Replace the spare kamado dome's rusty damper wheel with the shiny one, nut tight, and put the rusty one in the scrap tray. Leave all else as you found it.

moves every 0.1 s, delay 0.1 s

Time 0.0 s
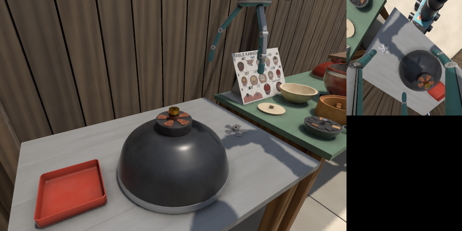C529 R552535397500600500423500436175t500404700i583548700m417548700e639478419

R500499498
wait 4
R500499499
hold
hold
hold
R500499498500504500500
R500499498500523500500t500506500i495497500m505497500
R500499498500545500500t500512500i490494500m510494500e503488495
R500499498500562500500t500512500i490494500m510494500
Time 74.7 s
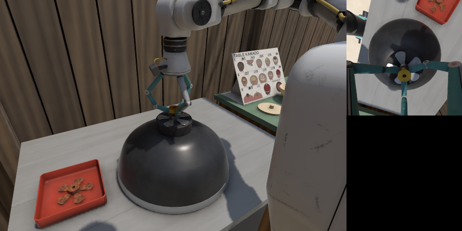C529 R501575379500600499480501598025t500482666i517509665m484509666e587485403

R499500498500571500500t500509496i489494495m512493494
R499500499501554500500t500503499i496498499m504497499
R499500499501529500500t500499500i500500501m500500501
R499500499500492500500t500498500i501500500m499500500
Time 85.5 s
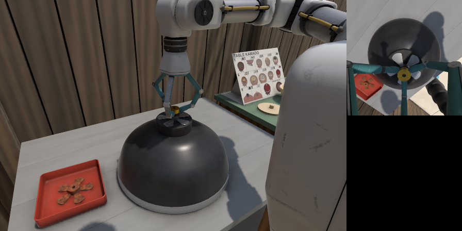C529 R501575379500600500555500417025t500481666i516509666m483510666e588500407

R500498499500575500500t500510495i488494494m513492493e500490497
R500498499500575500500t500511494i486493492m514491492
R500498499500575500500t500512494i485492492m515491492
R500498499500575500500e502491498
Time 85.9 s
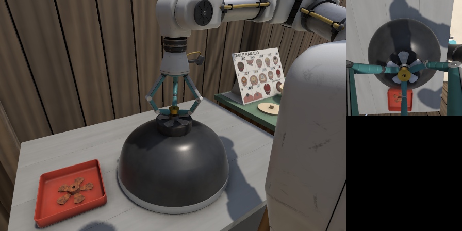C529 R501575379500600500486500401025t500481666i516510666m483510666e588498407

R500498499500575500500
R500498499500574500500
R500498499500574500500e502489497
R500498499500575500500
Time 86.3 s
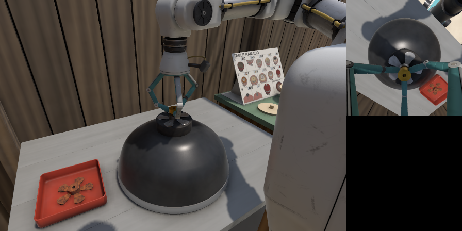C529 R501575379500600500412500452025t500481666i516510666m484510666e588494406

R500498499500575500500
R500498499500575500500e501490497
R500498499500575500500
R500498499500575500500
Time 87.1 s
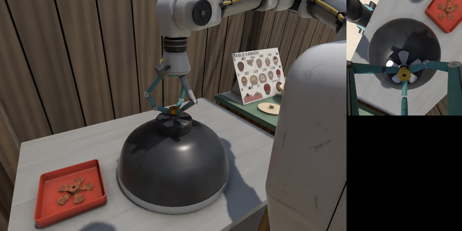C529 R501575379500600500460500592025t500481666i517509666m484510666e588486404

R500498499500575500500t500510495i486494492m512491492
R500498499500571500500t500508496i488495494m510493494
R500498499500553500500t500503498i496498498m504497498
R500498499500529500500t500500499i501500500m500501500
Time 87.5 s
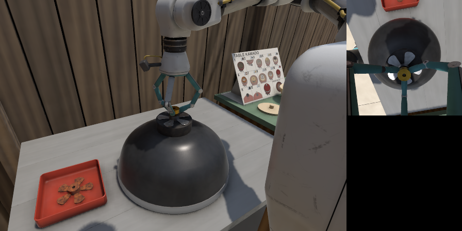C529 R501575379500600500531500595025t500481666i516510666m484509666e588483402

R500499498500492500500t500499500e501500500
R499499498500460500500t500499500i501501500m499501500
R500499498500439500500t500498500i501501500m498501500
R500499499500430500500t500498500i502501500e503514505
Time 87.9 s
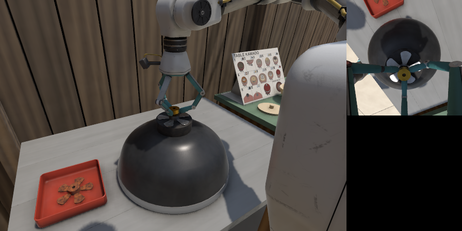C529 R501575379500600500539500592029t500478666i518510667m482511667e587483402

R500499499500427500500i502501500m499501500
R499499499500426500500m498501500
R499499498500425500500e501512504
R500499498500425500500t500499501
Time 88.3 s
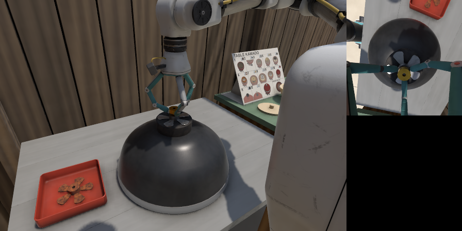C529 R501575379500600500462500592034t500477666i521512667m480512667e588487404

R500499498500425500500i501501501
R500499498500425500500m499500501e503513504
R500499499500425500500
R500499499500426500500
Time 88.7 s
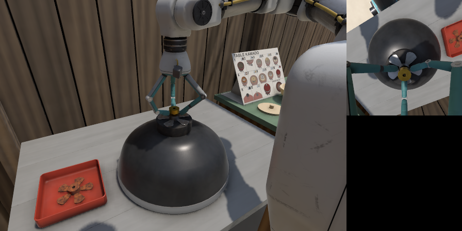C529 R501575379500600500403500524036t500476667i521512668m479512667e588492405

R500499499501426500500e501510502
R500499499500426500500
R499499498500425500500
R500499498500425500500e503512503
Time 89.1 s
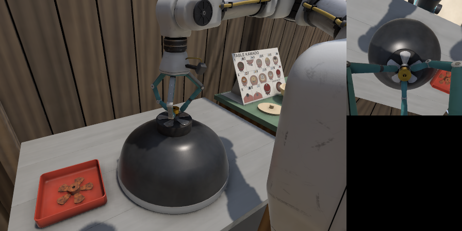C529 R501575379500600500417500445037t500476667i521513668m478512668e588495406

R500499498501425500500
R500499499501425500500e502509502
R500499498501425500500
R499499499500426500500
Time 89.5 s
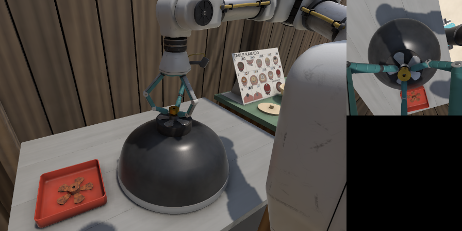C529 R501575379500600500475500403037t500476667i521513668m478512668e588498407

R499498499500426500500e503509502
R500499499500426500500
R500499498500425500500
R500499498500425500500e501508501
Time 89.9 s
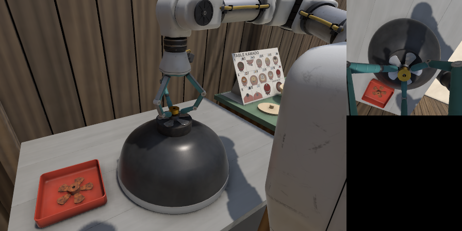C529 R501575379500600500554500416037t500476667i521513668m478512668e588500407

R500499498500425500500
R500499499500429500500t500503500i498498500m503499500
R500499499500447500500t500505500i496497500m505497500
R500499499500468500500t500505500i496497500
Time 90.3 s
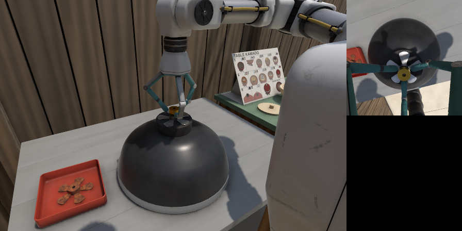C529 R501575379500600500598500483036t500476667i521512668m479512668e588503408

Rt500501500i499500500m500499500
Rt500505497i495497497m506497496
Rt500510493i489494493m512494492
Rt500510494m512494493
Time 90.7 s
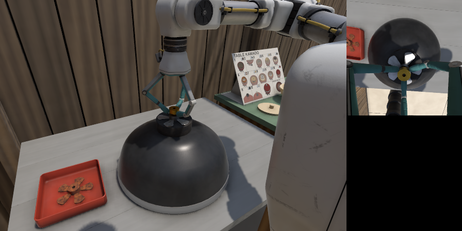C529 R501575379500600499599500510029t500479668i518510667m482510668e588504408

Rt500511495i489494495m512494495
Rt500511495i488493494m513493494
R500498499501512501500i489493495e502497499
R500498499501534500500t500512494i487492493m514493493
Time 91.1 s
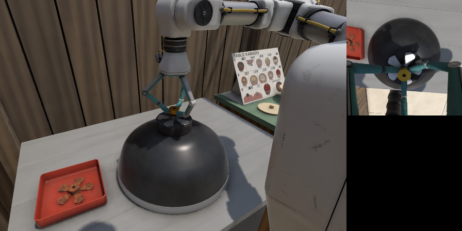C529 R501575379500600499599500510025t500481666i516510666m483509667e588504408

R500498499501555500500t500511495i488493495m513493494
R500498499500567500500t500510495i488494494m512493494e504492499
R500498499500572501500t500512494i486493493m513491493
R500498499500574501500t500513493i484492492m515490492
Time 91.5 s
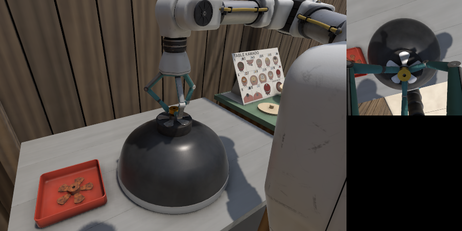C529 R501575379500600500589500455025t500481666i517509667m484510667e588502407

R500499499500575500500t500512494i486493493m513491493e504492499
R500499499500575500500t500513493i485492491m515490491
R500498498500575500500i484492491m516490491
R500498498500575500500e502490498
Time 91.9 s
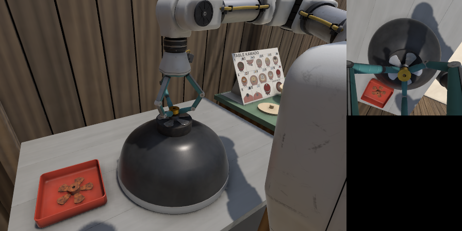C529 R501575379500600500537500407025t500481666i517509666m484510666e588500407

R500498498500575500500t500513493
R500498499500575500500
R500499499500574500500e503490498
R500498499500574500500
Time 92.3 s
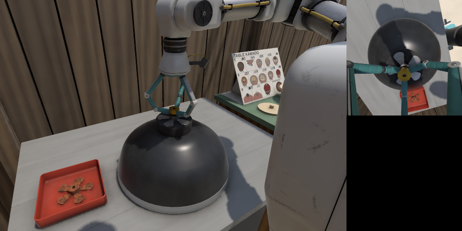C529 R501575379500600500456500410025t500481666i516509666m484510666e588497406

R500498498500574500500
R500499498500575500500t500512494i486492492m514490492
R500498499500575500500t500513493i484491491m515489491e500490497
R500498499500575500500
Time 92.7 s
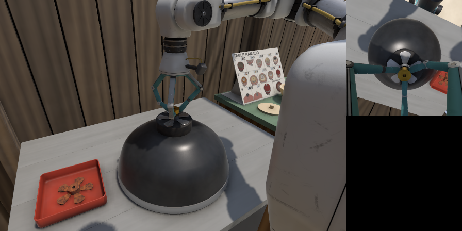C529 R501575379500600500404500471025t500482666i517509666m484510666e588494406

R500498499500575500500
R500498499500575500500i484492491e502490497
R500499499500575500500
R500498499500575500500
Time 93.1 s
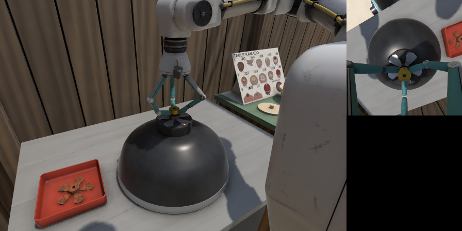C529 R501575379500600500414500551025t500481666i517509666m484510666e588490405

R500498499500575500500e500489496
R500498499500575500500
R500498499500575500500e500487495
R500499499500574500500
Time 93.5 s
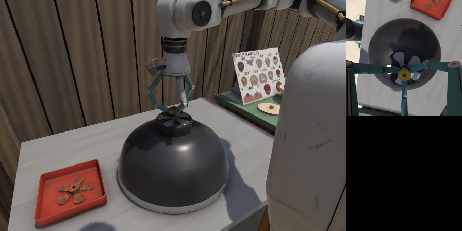C529 R501575379500600500491500600025t500481666i517509666m484510666e588485403

R500499499500563500500t500507497i491496496m508495496
R500498499500543500500t500500501i499500500m501500500
R500498499500510500500t500499500i501500500m499500500e502497499
R500499499500475500500t500499499i501501500m499500500
